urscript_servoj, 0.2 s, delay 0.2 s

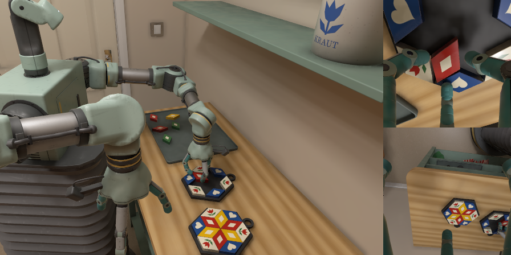R joints -16 119 26 120 -92 99 99, 355 -373 284, 0 0 -100, 0 100 0, 142, tips 0 -82 147, 71 41 147, -71 41 147. L joints 83 23 -97 93 -127 97 -29, 510 82 39, 1 0 -100, 33 -94 0, 52, tips 0 34 146, 30 -16 147, -29 -17 146. Torso joints 394. Base. Camera 468 -773 749, 0 86 -51, 100 2 4
servoj([-0.2784, 2.0840, 0.4620, 2.1025, -1.6066, 1.7276, 1.7319]) # right
rq_move(0) # right
set_thumb([0.000, -0.082, 0.147]) # right
set_index([0.071, 0.041, 0.147]) # right
set_middle([-0.071, 0.041, 0.147]) # right
servoj([1.4541, 0.4009, -1.6885, 1.6195, -2.2123, 1.6938, -0.5093]) # left
rq_move(161) # left
set_thumb([0.000, 0.034, 0.146]) # left
set_index([0.030, -0.016, 0.147]) # left
set_middle([-0.029, -0.017, 0.146]) # left
set_torso([0.394])
set_base([0.000, 0.000, 0.0000])

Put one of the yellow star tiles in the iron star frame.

servoj([1.4685, 0.4075, -1.6856, 1.6309, -2.2047, 1.7047, -0.5116]) # left
rq_move(156) # left
set_thumb([0.000, 0.036, 0.146]) # left
set_index([0.031, -0.018, 0.147]) # left
set_middle([-0.030, -0.018, 0.146]) # left
set_base([0.000, 0.000, -0.0002])
